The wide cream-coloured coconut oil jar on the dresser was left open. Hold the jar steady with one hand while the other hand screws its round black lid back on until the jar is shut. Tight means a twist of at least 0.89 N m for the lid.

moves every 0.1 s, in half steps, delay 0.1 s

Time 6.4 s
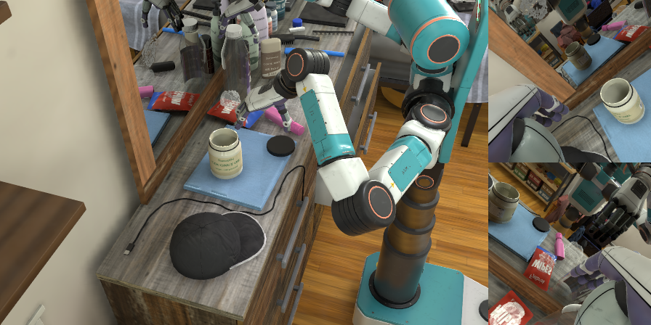C543 R489699600500600500406500534093t515490622i521603619m504605623r487605619l472601598e572689636 L505697492500600500594500466093t515510622i521396619m504395623r487394619l472398598e552695419

hold
Lt500502500i500498499m500499500
Lt500509498i500490495m500494497r500497499l500499500
Lt498517493i500480488m500485491r500491495l499494496
Lt500522487i500476483m500479486r500480487l499489492
Lt501518485i500485486m500481485r500481486l498484485
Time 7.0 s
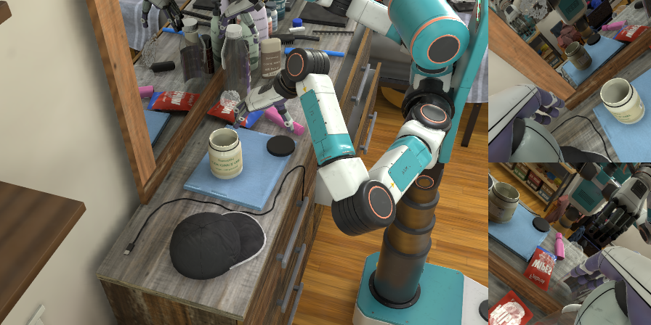C543 R489699600500600500406500534093t515490622i521603619m504605623r487605619l472601598e572689636 L505697492500600500594500466093t515530613i521373606m504377612r487380611l471390592e552695419

Lt499510491i500493491m500490491r500486488l498485485
Lt500504495i500498495m500494493r500495494
Lt500501498m500497497r500495495
Li500500499l499497496
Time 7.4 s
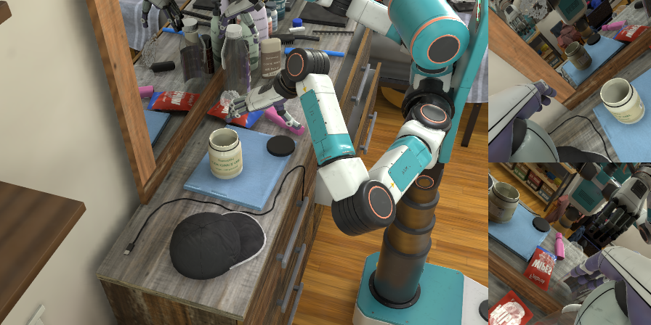C543 R489699600500600500406500534093t515490622i521603619m504605623r487605619l472601598e572689636 L505697492500600500594500466093t515537606i521369599m504368603r487370602l469378580e552695419

hold
Lr500499499e492510503
Le485518507
Le483520509
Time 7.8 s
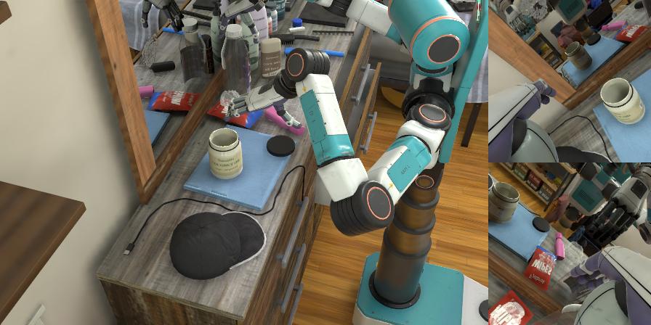C543 R489699600500600500406500534093t515490622i521603619m504605623r487605619l472601598e572689636 L505697492500600500594500466093t515537605i521370599m504368603r487367600l468376577e551697420

R502498500e500502502 L502498500e483520511
Re500498502 Le481520513
Le481524517
Le479528517
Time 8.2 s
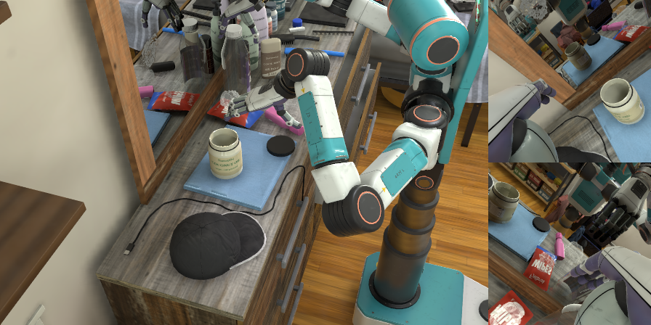C543 R489698600500600500406500535093t515490622i521603619m504605623r487605619l472601598e572689636 L505696493500600500594500466093t515537605i521370599m504368603r487367599l468376577e547701423

R502502494500498500500 L500502500502498500500t500498501i500502502m500504503r500503503l501502503e485522513
R509508485500494500500 L496510504508496501500t500494504i500506506m500507506r500507506l502505507e502516498
R518512471500490500500 L490516505516492501500t500492506i500509508m500510508r500510508l503507509e519514483
R527518458500484500500 L487524507524486504500t500491508i500511509m500508507r500506505l501504505e536508472
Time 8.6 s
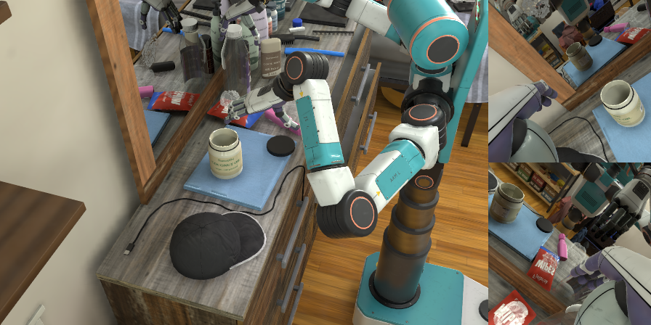C543 R491700597500600500405500530093t515490622i521603619m504605623r487605619l472601598e572690637 L504699493500600507595502469093t515532609i521375605m504375609r487374605l470381583e547705423

R532524450500480500500 L483532511530482504500t500496504i500505504r500504504l501504505e549504465
R534528450500480500500 L481534513532482502500t500498502i500504503m500504503r500504503l501504504e551504465
R534530450500480500500 L483534513532482502500t500496502i500500501m500501500r500504503l501503503
R532530448500480500500 L485534513532482504500t500495503i500502501m500501500
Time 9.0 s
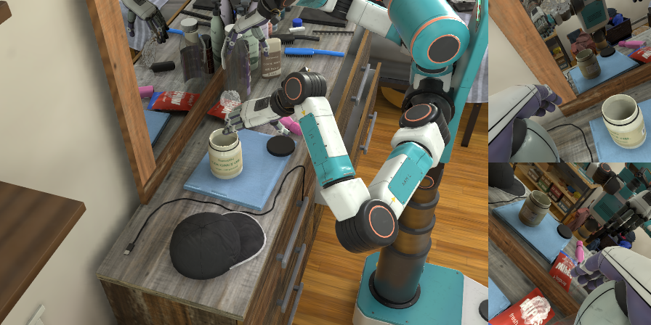C543 R499707585500600500401500514093t515490622i521603619m504605623r487605619l472601598e572694638 L499707497495595531598510486093t515526614i521382610m504380613r487380610l471386589e558706415

R532530448498480500500 L485534511532482504500t500501499r500500501
R530530448498478500500 L485534511532482504500t500500501m500501501r500500501
R530534450500478498500 L485536511532480504500t500497502i500503501m500501500
R530536450500480498500 L485536511532480504500t501488505i500506503m500503501r500501500
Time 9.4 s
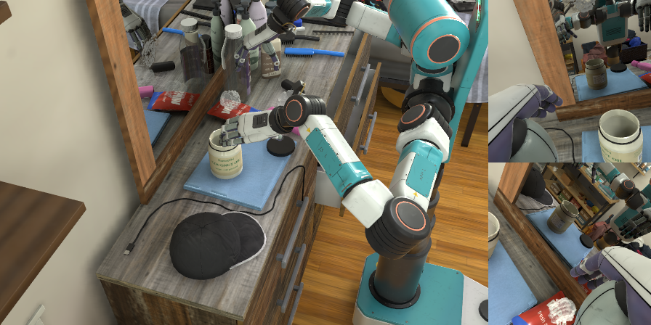C543 R505714574500600500400500498093t515490622i521603619m504605623r487605619l472601598e572699638 L495714501486585551599515502093t515522617i521385611m504381614r487380611l471386589e570697409

R529536452500480500500 L487538511532482502500t500503498i500498499m500499500
R527538454500480500500 L487538511532482502500t500503498
R527542454500480500500 L487538511530480504500t499505497i500496498m500499500
R527542454498478500500 L489540513530480504500t500501499i500499500
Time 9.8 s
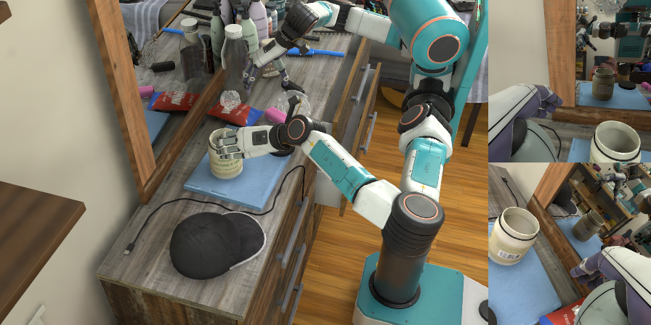C543 R510722565500600500401500485093t515490622i521603619m504605623r487605619l472601598e571705637 L492721503478573565597515517093t515523616i521383610m504381614r487381611l471386589e574694408

R527544458498478500500 L489540513532482502500m500501501
R525548460500480500500 L489538513532482502500
R523550463500480500500 L489538513532482504500
R520554467500480500500 L489540513532482504500
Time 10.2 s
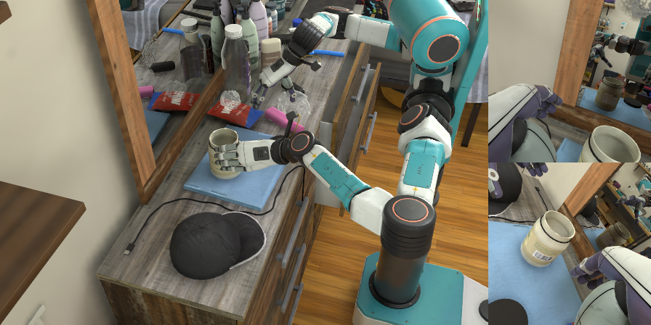C543 R516734555500600500405500467093t515490622i521603619m504605623r487605619l472601598e570712635 L489731507465553577593510535093t515523615i521383610m504382615r487381611l471386589e571699409

R518554471500482500500 L491540515532480502500
R514554477500484500500 L491540515532480502500
R509548483498488500500 L491538513528484504500
R507538490 L493532512520488503500
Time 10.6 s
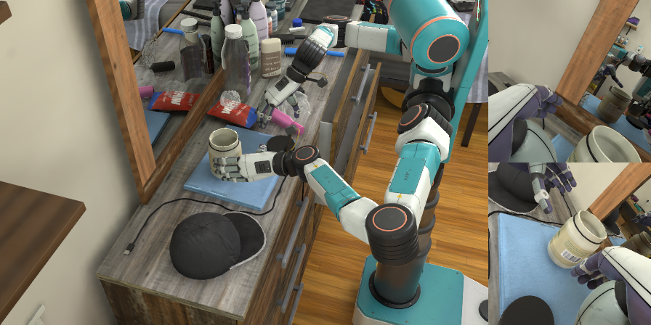C543 R519744550500600500409500458093t515490622i521603619m504605623r487605619l472601598e571719635 L487738510456537582588503547093t514524615i521383610m504382615r487381611l471386589e565708411

R504526496 L495528514514492503500
R502522498 L495528512510494501500e489548511
R502520500e502502500 L493526510506496500500
R504514498 L498522506
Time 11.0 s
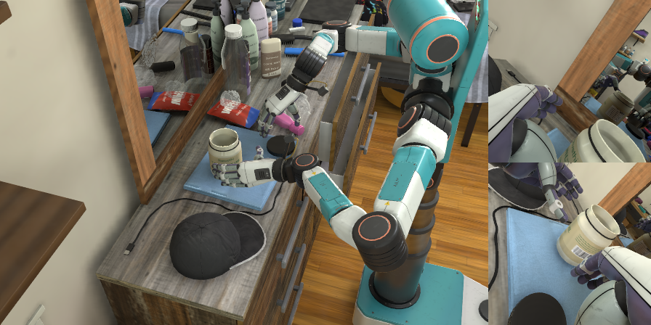C543 R519750550500600500409500458093t515490622i521603619m504605623r487605619l472601598e572722635 L486744513451530582586500551093t514524615i521383610m504382615r487381611l471386589e562717414

R502506500500500500500 L498510506
hold
R498500500
hold
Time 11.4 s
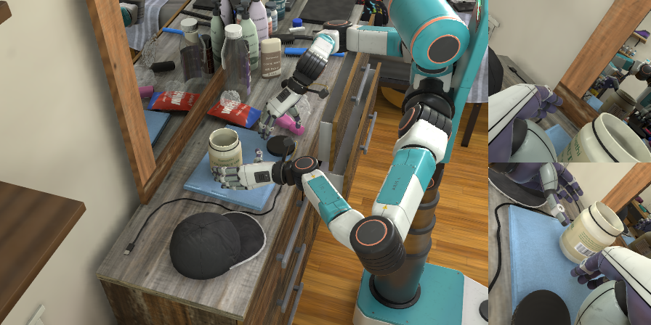C543 R519751550500600500409500458093t515490622i521603619m504605623r487605619l472601598e572722635 L485746513451529582586500551093t514524615i521383610m504382615r487381611l471386589e562719414

hold
L500498500
hold
L502496498
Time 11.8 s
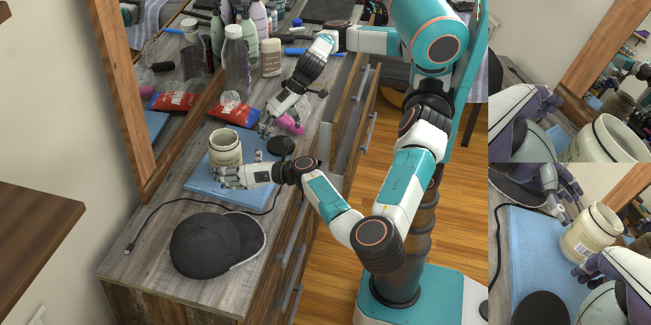C543 R519751549500600500409500458093t515490622i521603619m504605623r487605619l472601598e572722635 L485746513451529582586500551093t514524615i521383610m504382615r487381611l471386589e562719414

hold
hold
hold
R500510500 L495504512t501496502i500504503m500504503r500503502l500503503
R500522500 L486508523t501495502i500505503m500505503r500505503l500504504
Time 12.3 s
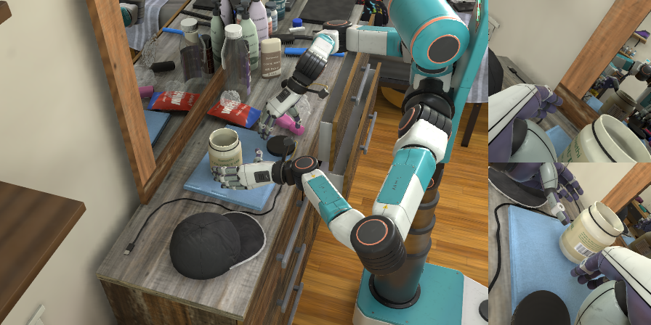C543 R519751550500600500409500458093t515490622i521603619m504605623r487605619l472601598e572723635 L485745513451529582586501551093t514524615i521383610m504382615r487381611l471386589e561720415

R500532500 L477514537i500506504m500505504r500505503l500505504
R502536500 L473516544t500497501m500503502r500504503
R502534498 L475514542t500498501
R500530498 L479512539m500502500r500501501e479552537
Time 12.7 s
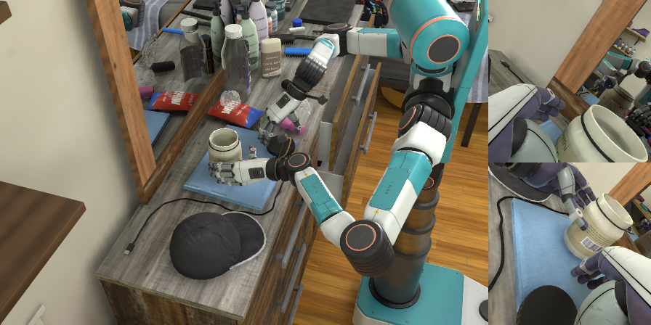C543 R519759549500600500409500458093t515490622i521603619m504605623r487605619l472601598e573727635 L479749523451529582586500551093t515518618i521389615m504388619r488387615l471392594e555731422

R500526498 L482510531t500493502i500505502m500503501e488550533
R502524500 L484510525t500499500i501500500m500499500
R502516500 L491506517t500501500i500499500m500499500
R502510500 L495504512i500498499
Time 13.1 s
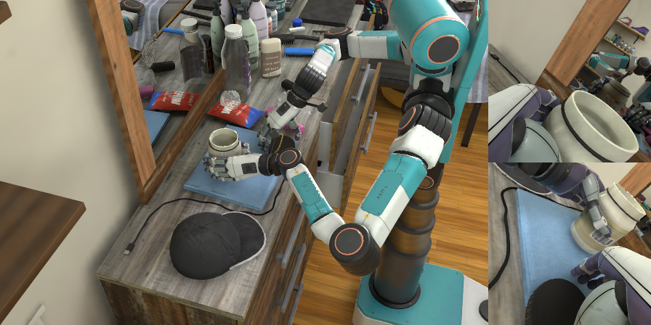C543 R519764549500600500409500458093t515490622i521603619m504605623r487605619l472601598e575730635 L476751528451529582586500551093t515515619i522390616m504388619r488388616l471392594e553739428

L498502506
hold
R500500500 L500498500
hold
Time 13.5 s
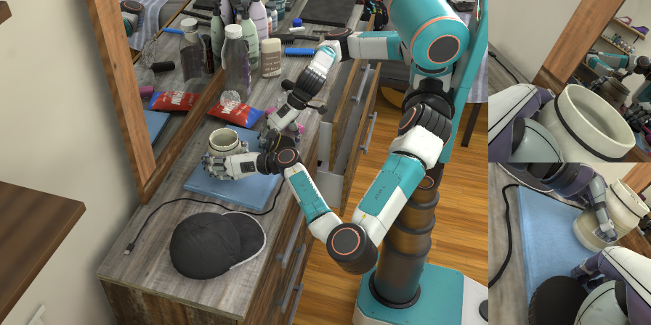C543 R519765549500600500409500458093t515490622i521603619m504605623r487605619l472601598e575730635 L475751529451529582586500551093t515517619i521390615m504388619r488388616l471392594e553740429

Rt500502500i500499501m500498500r500498500l500499501 Lt500498501i500501501m500502501r500502501l500502502
Rt500505500i500496501m500495500r500495500l500497502 Lt500495503i500504503m500505503r500505503l500505504
R500500500m500495500 Li500505503m500505503r500505503
Rt500504500m500495500r500496500l500497502 Lt500501499i500506503m500505502r500505503l500505503
Rt500504500m500495500r500496500l500496502 Li500502501m500506501r500506501l500505503
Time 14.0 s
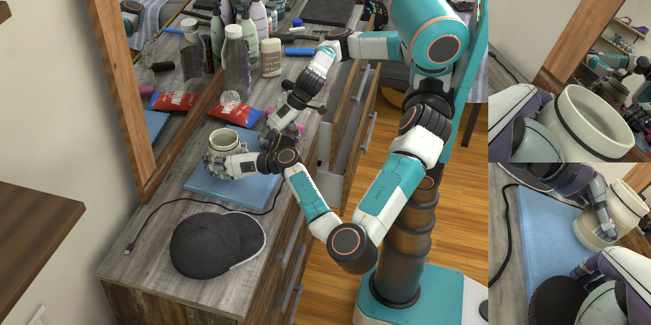C543 R519765549500600500409500458089t515495622i521599620m504600623r488600620l472598600e575731635 L476751529451529582586500551093t515515620i521394618m504394622r488393619l471397598e553740429

Rt500504500m500495500r500496500 Lr500507501
R502500500t500499500i500499501m500495500r500496500l500497502 Lm500504500l500501501
Ri500495502m500499500r500496500l501497501 Lm500505500r500504500l500501500
Rt500499500i500500501r500496500l501497501 Lm500506500r500504500
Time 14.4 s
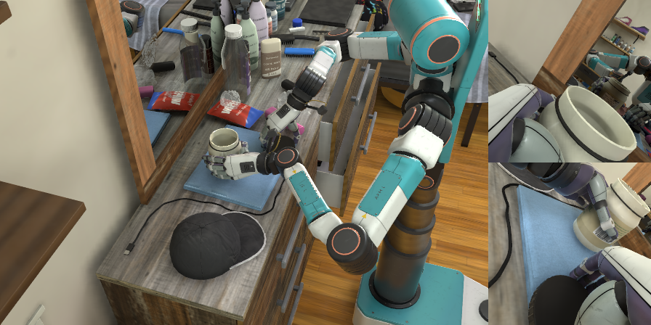C543 R519765549500600500409500458086t515495622i521598621m504596623r488595620l472594602e575731635 L475751529451529582586500551093t515516619i521393618m504400623r488400620l471401600e553740429

Ri500499500m500501500r500496500 Lm500506500r500504500
Ri500496501r500496500l499500500 Lm500506500r500504500l500498499
Ri500497501r500496500l500501500 Lm500506500r500504500
Ri500502499r500496500 Lm500506500r500499500
Rt500517501i500496501m500495500r500503500 Lt500484504i500510503m500504500r500501500l501502501
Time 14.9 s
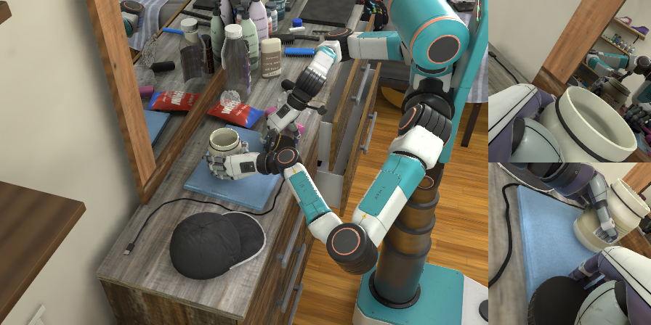C543 R519765549500600500409500458086t515495622i521596621m504596623r488589620l472593603e575731635 L475751529451529582586500551093t515516619i521394618m504407623r488405620l471399599e553740429

Rt501535499i499486502m500490500l500499500 Lt501467504i499518504m500508500r500503500l501505503
Rt502547494i499478503m500486500r500502500 Lt502455501i499524505m500514500r500506501l500507504
Ri499478502m500486500r500494500 Lm500517499r500508501
Rt501545492i499476502m501483499r500494500l500499501 Lt501462499m500518499r500509501
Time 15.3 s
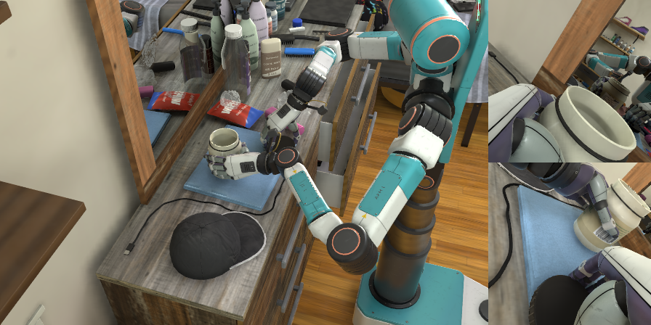C543 R520765549500600500409500458080t516500623i521596621m503595623r487591620l472592603e575731635 L476751529451529582586501551091t515508622i521398619m504407623r488405620l472406602e553740429

Li500523504m500517499r500507501
Rr501495500 Li500522504
Rt500546492
hold
R500496500
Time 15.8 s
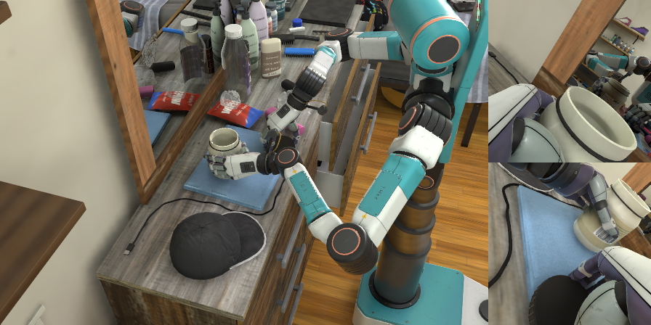C543 R519765549500600500409500458080t516500623i522595622m504595623r487590619l472591604e575731635 L475751529451529582586501551090t515508622i521399620m504407623r488405620l472407603e553740429

R500480500500498500500
R498460498500492500500
R496442498500480500500
R492432497500470500500 Lt500462499r500507501
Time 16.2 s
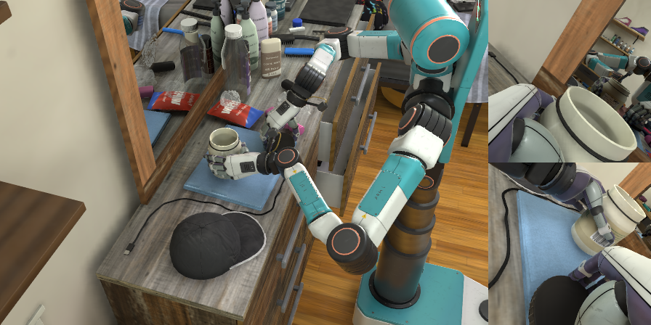C543 R519759549500600500411500454080t516500623i522595622m504595623r487590619l472591604e573726635 L475751529451529582586501551090t515508622i521399620m504407623r488405620l472407603e553740429

R488430495500464500500
R483430491500462500500
R477434486500464500500
R469438484500464500500
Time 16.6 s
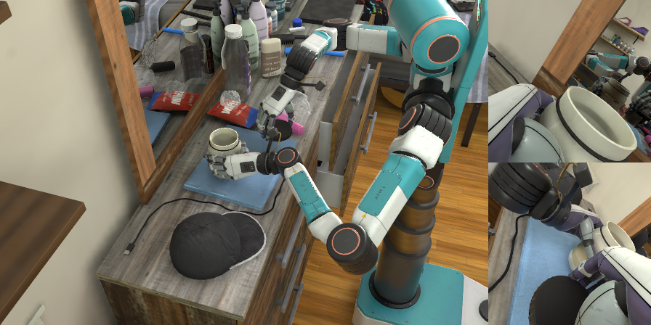C543 R516744548500600500427500432080t516500623i522595622m504595623r487590619l472591604e570718634 L475751529451529582586501551090t515508622i521399620m504407623r487405620l472407603e553740429

R461444481500464500500
R455452479500464500500 Lt499462499
R450460474500464500500
R446466472500464502500
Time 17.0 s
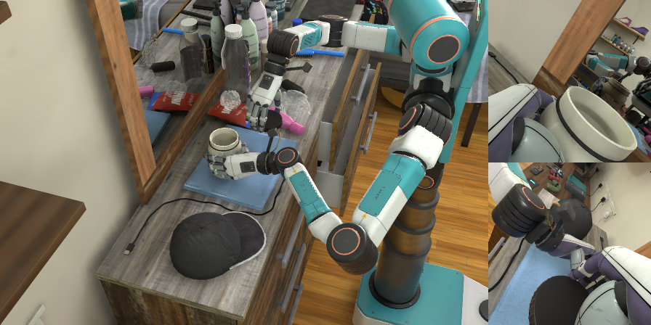C543 R505732543501600500451500413080t516500623i522595622m504595623r487590619l472591604e562712625 L475751529451529582586501551090t515508622i521399620m504407623r487405620l472407603e553740429

R442476470500464502500
R438482470500464502500
R436488470500464502500 Lt498463499i500520504r501508501
R438496470500466500500e470458408
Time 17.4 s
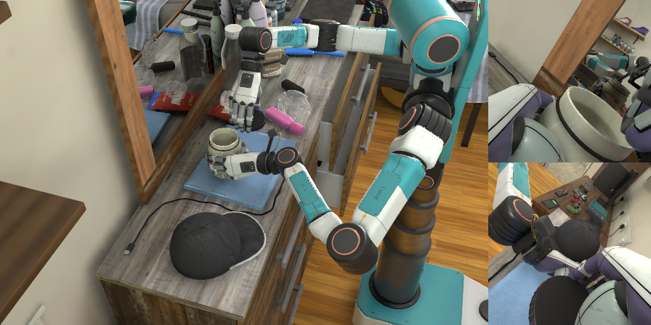C543 R492728536500600500477500403080t516500623i522595622m504595623r487590619l472591604e554707607 L475751529451529582586501551090t515508622i521399620m504407623r488405620l472407603e553740429

R442504470500470500500e477448404
R446510474500476502500e481452396
R457516479500486502500e492468411
R469518486e499478434
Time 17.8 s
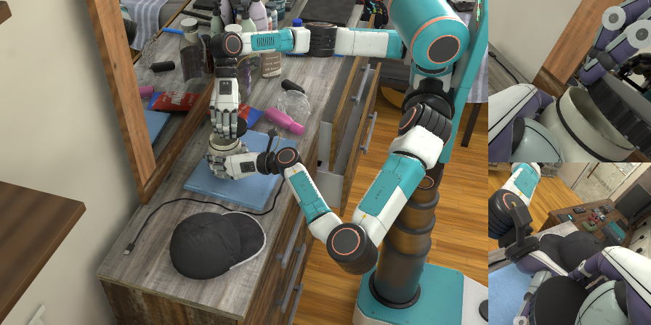C543 R482730530501600499495499400080t516500623i522595622m504595623r487590619l472591604e550698586 L475751529451529582586500551091t515508622i521398620m504407623r488405620l472407603e553740429

R480516495
R490512499
R498506500
hold
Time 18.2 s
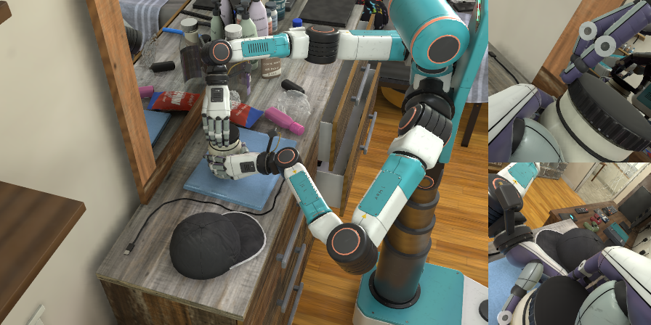C543 R478733529501600499495499400080t516500623i522595622m504595623r487590619l472591604e550697580 L475751529451529582586500551091t515508622i521398620m504407623r488405620l472407603e553740429

hold
Lt497464499i500521504r500508501
Rt500545492i498477502m502483499
R500502500
R502504498
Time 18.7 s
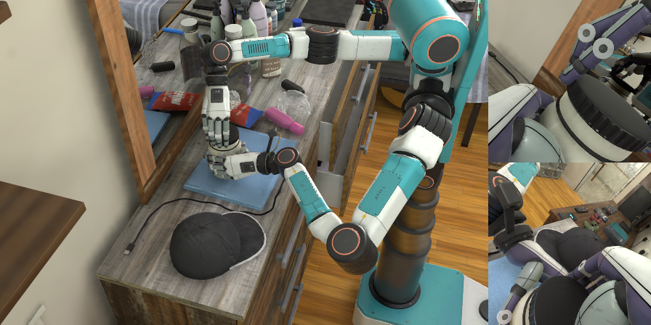C543 R478733529500600500495500400080t515500623i522595622m504595623r487590619l472591604e550697580 L475751529451529582586500551090t515508622i521399620m504407623r488405620l472407603e553740429

R502504498
R500506500
R500508500
R502506500
